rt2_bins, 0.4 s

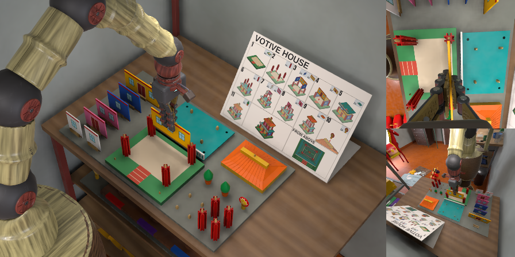R 587 21 143, -1 0 -100, 100 -6 -1, 3. Base. Camera -306 -777 1461, 52 41 -75, 62 -78 0

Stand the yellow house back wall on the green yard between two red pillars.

0 128 128 94 128 128 128 255 128 128 128
